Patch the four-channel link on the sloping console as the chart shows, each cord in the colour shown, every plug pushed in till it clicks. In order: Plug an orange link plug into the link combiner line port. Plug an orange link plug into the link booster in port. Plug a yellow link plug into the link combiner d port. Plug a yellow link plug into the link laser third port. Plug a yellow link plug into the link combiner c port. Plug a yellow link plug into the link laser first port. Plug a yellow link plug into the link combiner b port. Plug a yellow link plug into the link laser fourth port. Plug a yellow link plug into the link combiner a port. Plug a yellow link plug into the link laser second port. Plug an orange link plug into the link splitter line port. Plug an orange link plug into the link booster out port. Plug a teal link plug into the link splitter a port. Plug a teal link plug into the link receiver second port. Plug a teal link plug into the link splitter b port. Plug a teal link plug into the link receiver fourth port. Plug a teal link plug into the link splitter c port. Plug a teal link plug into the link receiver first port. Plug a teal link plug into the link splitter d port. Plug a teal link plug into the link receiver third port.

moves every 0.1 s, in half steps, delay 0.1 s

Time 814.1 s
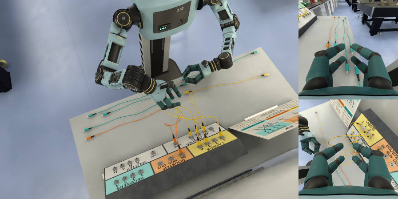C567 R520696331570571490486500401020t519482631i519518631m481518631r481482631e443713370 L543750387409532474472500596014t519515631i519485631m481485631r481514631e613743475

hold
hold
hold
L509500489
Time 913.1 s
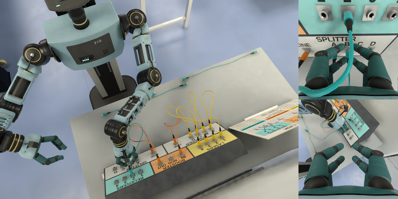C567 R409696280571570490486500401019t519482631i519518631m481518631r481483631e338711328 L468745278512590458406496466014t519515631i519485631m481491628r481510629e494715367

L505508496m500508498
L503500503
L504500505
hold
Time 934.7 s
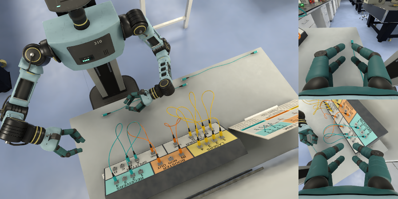C567 R426696286570571490486500401019t519483631i519518631m481518631r481482631e345711325 L466750347410533470469500595014t519515631i519485631m481485631r481515631e510749438

R501500504
hold
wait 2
B498496500
B494486500
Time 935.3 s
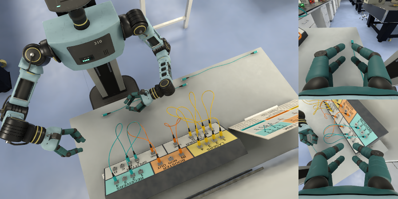C567 R426696286570571490486500401019t519483631i519518631m481518631r481482631e345711325 L466750347410533470469500595014t519515631i519485631m481485631r481515631e510749438

B487472500
B481460500
B478453500
L494498502 B478452500
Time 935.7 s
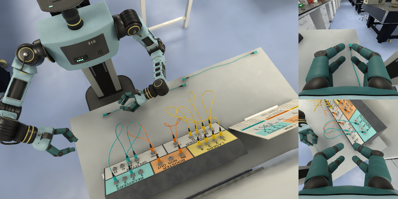C567 R416696287570571490486500401019t519483631i519518631m481518631r481482631e333711325 L455750348410533470469500595014t519515631i519485631m481485631r481515631e498749439

B480456500
B484466500
B491479500
hold
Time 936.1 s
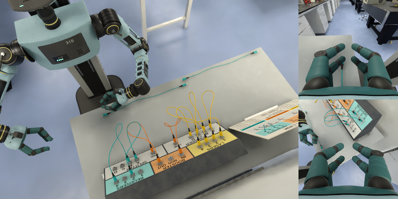C567 R395696288570570490486500401019t519483631i519518631m481518631r481482631e313711326 L434750348411534470469500595014t519515631i519485631m481485631r481515631e477749439

hold
R507498502
hold
hold
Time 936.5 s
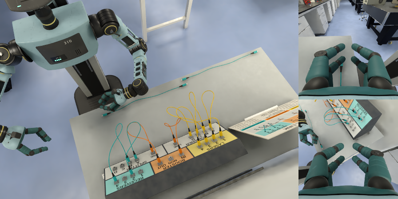C567 R393696288570571490486500401019t519483631i519518631m481518631r481482631e311711326 L433750348410533470468500595014t519515631i519485631m481485631r481515631e475749439

hold
hold
hold
hold
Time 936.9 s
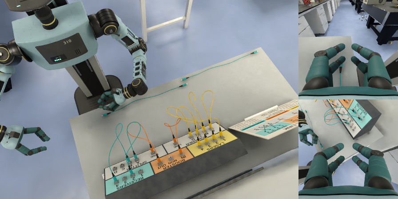C567 R392696288570571490486500401019t519483631i519518631m481518631r481482631e311711326 L432750349410533470469500595014t519515631i519485631m481485631r481515631e475749439

hold
hold
L505514490
L511528477
L517538469
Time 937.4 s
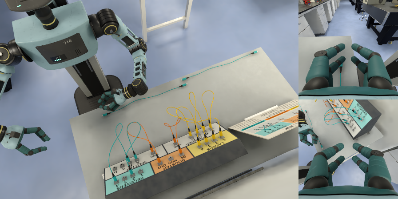C567 R392696288570571490486500401019t519483631i519518631m481518631r481482631e311711326 L432750348410533470469500595014t519515631i519485631m481485631r481515631e475749439

L518540466
L513530476500500500500
hold
hold
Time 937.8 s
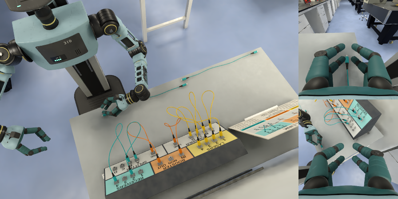C567 R392696288570571490486500401019t519483631i519518631m481518631r481482631e311711326 L434756343410533471469500595014t519515631i519485631m481485631r481515631e475750434

hold
hold
hold
L500512500500494500500
L500524500498490501500
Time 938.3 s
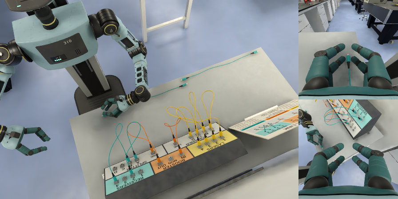C567 R392696288570571490486500401019t519483631i519518631m481518631r481482631e311711326 L435757342410533470469500595014t519515631i519485631m481485631r481515631e475750434

L498532501498490501500
L499530503
L499526503
L501520502
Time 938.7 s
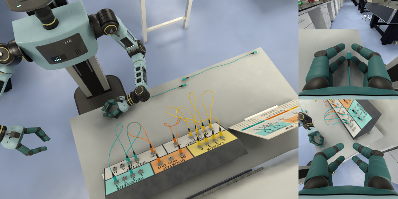C567 R392696288570571490486500401019t519483631i519518631m481518631r481482631e311711326 L435762342412532466464500593014t519515631i519485631m481485631r481515631e473751436

hold
L501506502
hold
hold
hold
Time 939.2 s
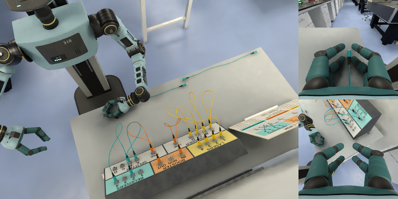C567 R392696288570571490486500401019t519483631i519518631m481518631r481482631e311711326 L435764342412532466464500593014t519515631i519485631m481485631r481515631e473751437

Lm500516494r500484494
hold
Lm500512495r500487494
Lm499507497r498492497
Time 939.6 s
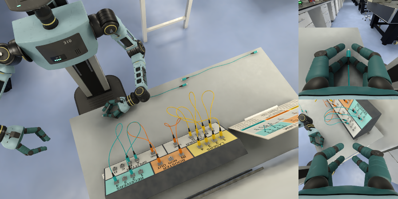C567 R392696288570571490486500401019t519483631i519518631m481518631r481482631e311711326 L435764342412532466464500593014t519515631i519485631m481491629r481510630e473751437

Lm499507497r498493497
Lm499507497r498493497
Lm499507497r497494497
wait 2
L499482503
L500456500499504498500
L499414498501510497500
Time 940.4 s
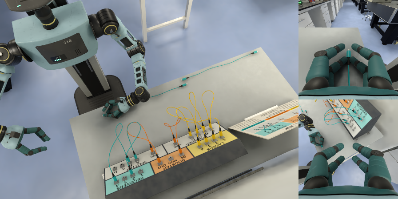C567 R392696288570571490486500401019t519483631i519518631m481518631r481482631e311711326 L435764342412532466464500593014t519515631i519485631m481491629r481511629e473751437

L500380494502514495500r500491496
L500356487505514490500r500489495
L502342480507510485500
L500334475509502482500
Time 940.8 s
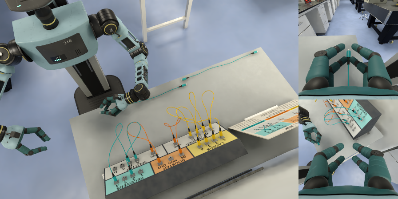C567 R392696288570571490486500401019t519483631i519518631m481518631r481482631e311711326 L435747341411535472470500595014t519515631i519485631m481491629r481510629e478748430

L496334470509494478500
L489346462511476477500m500508497e538438390
L480362454513458476500e529434395
L469386447516440478500e517436403
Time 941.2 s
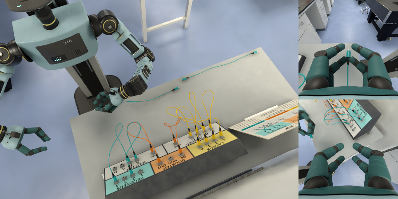C567 R392696288570571490486500401019t519483631i519518631m481518631r481482631e311711326 L435721336417548472468498595014t519515631i519485631m481491630r481510629e487740413

L461410444516426480500
L458432440517416481500
L458448440516412484500
L459464438514410487500
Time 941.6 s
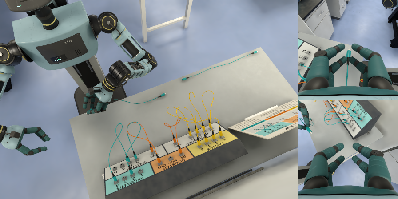C567 R392696288570571490486500401019t519483631i519518631m481518631r481482631e311711326 L430707327434560454440496580014t519515631i519485631m481490630r481510629e489729397

L463478435515410488500
L467492429517410488500
L473508421519410489500
L484534406522410490500
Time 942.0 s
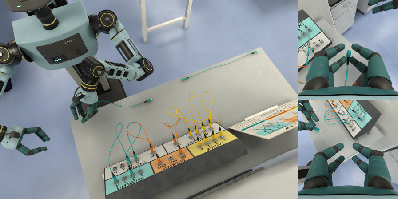C567 R392696288570571490486500401019t519483631i519518631m481518631r481482631e311711326 L424702314472571436407496536014t519515631i519485631m481490630r481509629e482717381

L497560393523414492500
L514588387521424495500
L527606389520438497500
L542618395517454500500
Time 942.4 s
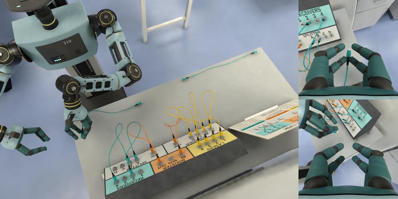C567 R392696288570571490486500401019t519483631i519518631m481518631r481482631e311711326 L424709297505581441401498489014t519515631i519485631m481490630r481509629e469709370

L553624403516466503500
L572622416514476504500
L592612434514484504500e493500498
L613584471510490503500e532512514
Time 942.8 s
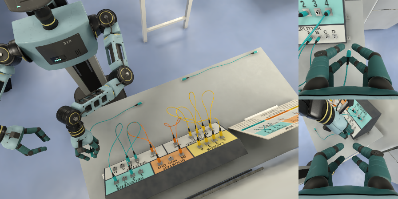C567 R392696288570571490486500401019t519483631i519518631m481518631r481482631e311711326 L431728281517586452406500466014t519515631i519485631m481490630r481509629e460709367

L626552509e565524530
L614528530e574528536
L590512532
L554506522
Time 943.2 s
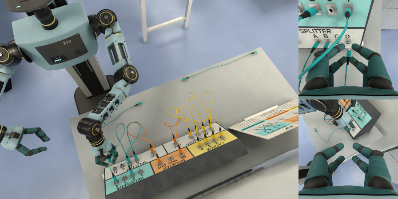C567 R392696288570571490486500401019t519483631i519518631m481518631r481482631e310711326 L450738278518588457407500462014t519515631i519485631m481490630r481509629e468712370

hold
hold
hold
hold
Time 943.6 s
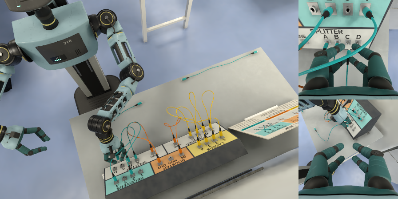C567 R392696288570571490486500401019t519483631i519518631m481518631r481482631e310711326 L456739281518588457407500462014t519515631i519485631m481490630r481509629e473713373

L501498504
L501498504
hold
L502504499502498495500
L504508494506496492500
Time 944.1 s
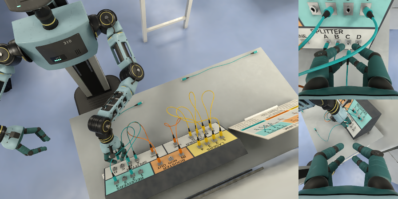C567 R392696288570571490486500401019t519483631i519518631m481518631r481482631e310711326 L456739281518588457407501462014t519515631i519485631m481490630r481509629e473713373

L506510492507494489500
L506510492507494489500
L504506494
L502504499502498495500
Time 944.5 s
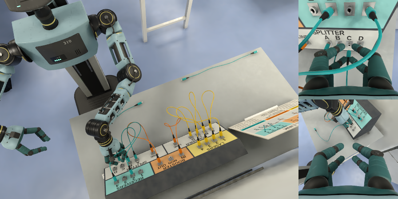C567 R392696288570571490486500401019t519483631i519518631m481518631r481482631e310711326 L457741279524589461409507460014t519515631i519485631m481490630r481509629e470711371

L501500502
hold
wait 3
L502502499
L504506494
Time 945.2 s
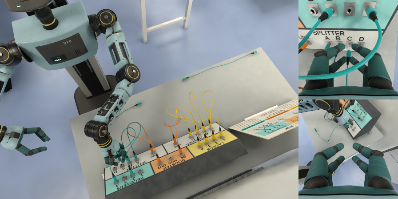C567 R392696288570571490486500401019t519483631i519518631m481518631r481482631e310711326 L457741279526589462409509459014t519515631i519485631m481490630r481509629e469711370

L506508492
L505510490
L507512489
L506512487
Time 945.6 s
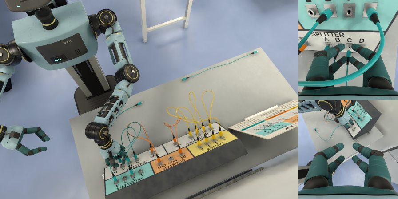C567 R392696288570571490486500401019t519483631i519518631m481518631r481482631e310711326 L458743278526589462409509459014t519515631i519485631m481490630r481509629e468710369

L507512489
L509514489
L508516487497500499500
L507518485
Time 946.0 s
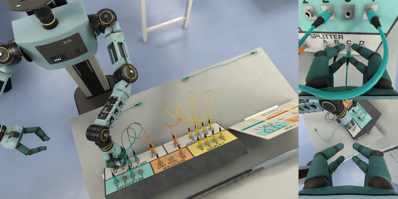C567 R392696288570570490486500401019t519483631i519518631m481518631r481482631e310711326 L459744276526589462409509459014t519515631i519485631m481490630r481509628e466709369

L508518487r500492497
L508518487
L509514490r500492497
L507514491498500501500
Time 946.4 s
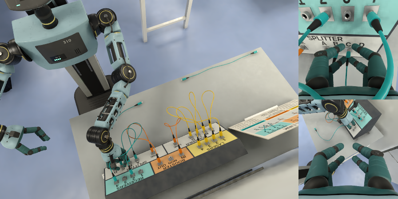C567 R392696288570570490486500401019t519483631i519518631m481518631r481482631e311711326 L459745274526589462409509459014t519515631i519485631m481489630r481508627e464709368

L506506498
L502500506
L503498508
hold
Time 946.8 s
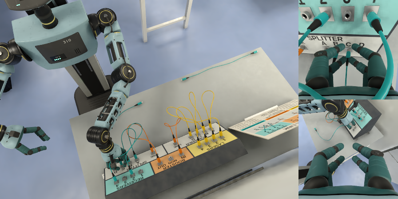C567 R392696288570570490486500401019t519483631i519518631m481518631r481482631e311711326 L459745274526589462409509459014t519515631i519485631m481489630r481508628e464709368

hold
hold
L501500504r500491496
hold
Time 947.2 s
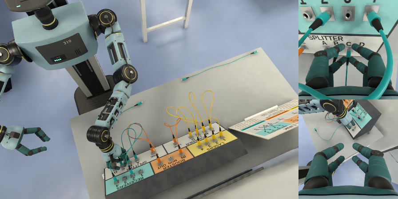C567 R392696288570571490486500401019t519483631i519518631m481518631r481482631e310711326 L459745275526589461409509459014t519515631i519485631m481490630r481508628e466710369

R504506511499498498500t500502499i500496499m500497499r500503499 Lt500503500i500497500m500491501r500511503
R509518525500492494500t500509497i500486495m500487495r500514495 Lm500490501r500513504
R516540547502484489500t500503499i500494498m500495498r500505498 L497486510m500489501r500514504
R524564576504474480500t500509497i500485494m500486494r500515494 L493462522m500496501r500506502
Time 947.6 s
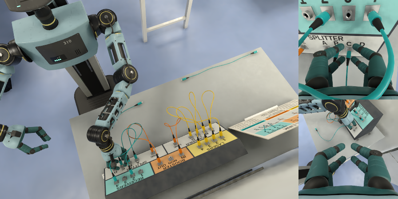C567 R393698290572569492489500401007t519487629i519511629m481512629r481489629e310712327 L459745275526588461409509459019t519518631i519483631m481483631r481517631e466710369

R532584599503466473500t500500501i500499501m500500501r500500501 L467440526m500501500r500499500
R538596616504460469500t500505498i500491497m500492498r500508497 L427426521m500502500
R541604623506458468500t500494503i500510504m500508504r500491504 L386422512500502500500e448460473
R541608625507456466500 L358426507497506499500
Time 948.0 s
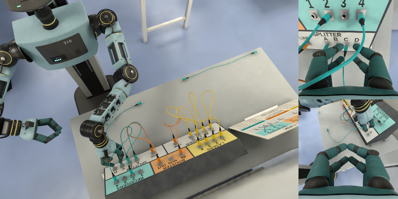C567 R398711305581558507507502400000t519491628i519505627m481507628r481494628e305724335 L452736278526588461409509459020t519518631i519482631m481481631r481519632e466709369

R541612623507456466500r500492503 L364420522493516498500
R541612623505456466500 L387406554484530497500
R539616613505460471500 L420388581476542498500
R534622598504466475500 L447372597470548498500
